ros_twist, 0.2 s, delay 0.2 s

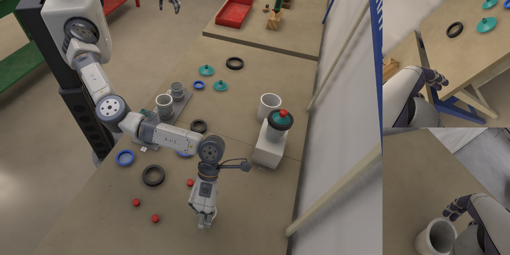R 434 -810 975, 0 0 -100, -39 -92 0, 72, tips 15 3 125, 24 90 125, 6 90 125, -10 40 66, -21 39 59. L 451 330 1092, 0 0 -100, -84 55 0, 88, tips 15 5 124, 24 -98 126, 6 -98 125, -10 -40 66, -22 -39 59. Base. Camera 342 -1063 1731, 10 62 -78, 99 -17 -1

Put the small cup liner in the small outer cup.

right_twist: {linear: {x: 0.000, y: 0.000, z: 0.000}, angular: {x: 0.00, y: 0.00, z: 0.00}}
right_gripper: {position: 0.058}
right_thumb: {thumb_x: 0.000, thumb_y: 0.013, thumb_z: 0.000}
right_index: {index_x: 0.000, index_y: -0.018, index_z: 0.000}
right_middle: {middle_x: 0.000, middle_y: -0.019, middle_z: 0.000}
right_ring: {ring_x: 0.000, ring_y: 0.000, ring_z: 0.000}
right_little: {little_x: 0.000, little_y: 0.000, little_z: 0.000}
left_twist: {linear: {x: 0.000, y: 0.000, z: 0.000}, angular: {x: 0.00, y: 0.00, z: 0.00}}
left_gripper: {position: 0.087}
left_thumb: {thumb_x: 0.000, thumb_y: 0.000, thumb_z: 0.000}
left_index: {index_x: 0.000, index_y: 0.000, index_z: 0.000}
left_middle: {middle_x: 0.000, middle_y: 0.000, middle_z: 0.000}
left_ring: {ring_x: 0.000, ring_y: 0.000, ring_z: 0.000}
left_little: {little_x: 0.000, little_y: 0.000, little_z: 0.000}
cmd_vel: {linear: {x: 0.000, y: 0.000}, angular: {z: 0.00}}
